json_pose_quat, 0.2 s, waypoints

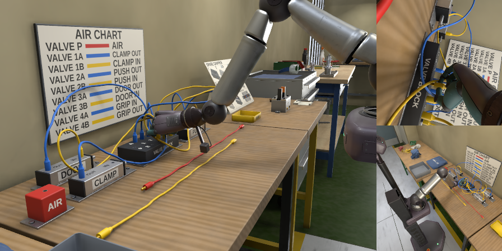R 732 52 69, 73 -51 -45, 61 79 10, 2, tips 16 34 107, 18 57 108, 6 45 62, -10 43 56, -22 42 51. Base. Camera 126 967 366, 45 -86 -24, -89 -46 -2
{"arm": {"position": [0.732, 0.052, 0.069], "rotation": [0.509, 0.299, 0.797, -0.128], "gripper": 0.002, "thumb": [0.016, 0.034, 0.107], "index": [0.018, 0.057, 0.108], "middle": [0.006, 0.045, 0.062], "ring": [-0.010, 0.043, 0.056], "little": [-0.022, 0.042, 0.051]}, "base": [0.000, 0.000, 0.000]}

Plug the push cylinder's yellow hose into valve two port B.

{"arm": {"position": [0.733, 0.052, 0.069], "gripper": 0.000, "thumb": [0.019, 0.048, 0.100], "index": [0.021, 0.043, 0.100], "ring": [-0.010, 0.043, 0.055], "little": [-0.022, 0.043, 0.051]}}
